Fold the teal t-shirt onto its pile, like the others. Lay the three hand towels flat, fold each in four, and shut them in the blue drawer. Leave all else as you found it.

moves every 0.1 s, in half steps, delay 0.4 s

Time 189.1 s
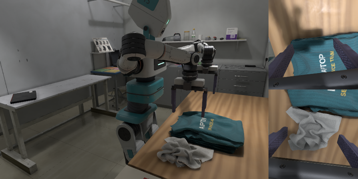C516 R562587444501600499587499451127e499504406 L611585521500600500589499454100e622515595

R512482500492484499500 L520474536498464498500
R512482500492484499500 L520472536498464498503
R514482498494482499500 L521474534499464496500
R515482496494484499500 L519476532499464496503
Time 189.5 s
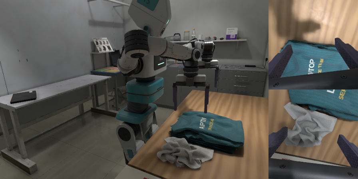C516 R564584444502600494593496463127e502501407 L617578529504600497598496481108e619513606

R515482496494484497500 L517476531497464495500
R515482496492484497500 L517476531497464495500
R513482496492484499500 L517478531498464498500
R513482496494484499500 L517480529498464498505
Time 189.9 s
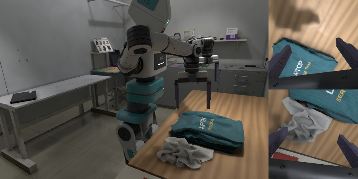C516 R567580444504599489597493475127e504498409 L621572537507600497599493508114e616512614

R515482496494484499500 L518482527497464495500
R515482496492484499500 L516482527497464495503e487494518
R513482494492484499500 L514482527499464496500
R513480494494484499500 L512484524498462498503
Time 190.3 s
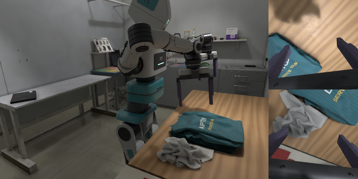C516 R570576443507599485599491488127e505496410 L625567544511599497593491536117e613512620

R515480492494484499500 L512488522496462497500
R515482492492484499500 L511488522497464495500
R513482492492484499500 L510490524499466494500
R513480492492484499500 L511490522497466493500
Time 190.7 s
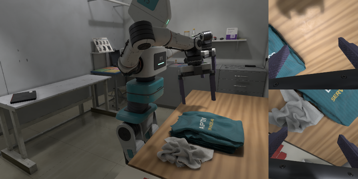C516 R573572442510598481599490501127e506495412 L628563550515599498579489560125e610511624

R515480492490484498500 L511490520497464493500
R515482492490484498500 L511490522497464493500
R516482490490484498500 L509490522497464493500
R516480490490484498500e501488508 L509490520497466493500e493494507
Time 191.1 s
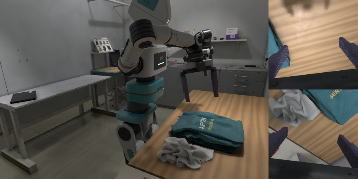C516 R577567440514596477599489513127e507493412 L631560555518598501559489580128e608512627

R516480490490484498500e500486510 L509490520497466491500e493492505
R518480491490484498500 L507492519497464491500e495496503
R518480491492484499500 L507492519497464493500e495496503
R518478491492484501500 L507492519497466493500
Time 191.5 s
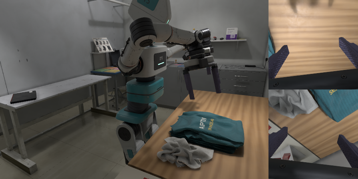C516 R580563438518594472595490528127e507491414 L633558560523597504531489594128e606511629

R518478489490486500500 L505492519497466493500
R518480489490486498500 L503494519497464493500
R518480489490484498500 L505494519497464493500
R518480489490484498500 L503494517499466494500
